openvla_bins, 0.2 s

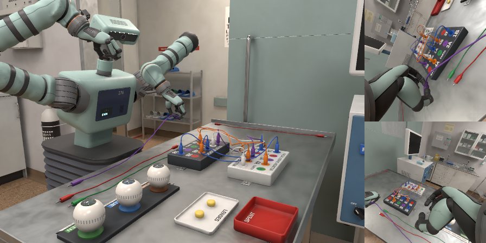R -208 -181 851, 27 76 60, 85 11 -52, 10, tips 14 23 90, 15 56 91, 5 36 63. L -18 -11 1111, 14 89 43, -85 -11 52, 1, tips 14 -30 90, 16 -50 91, 6 -38 53. Base. Camera 1194, 0 -98 -21

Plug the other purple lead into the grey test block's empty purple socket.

128 128 128 128 128 128 32 128 128 128 128 128 128 128 128 128 134 117 108 103 125 143 0 128 128 128 128 128 128 128 128 128 128 128 128
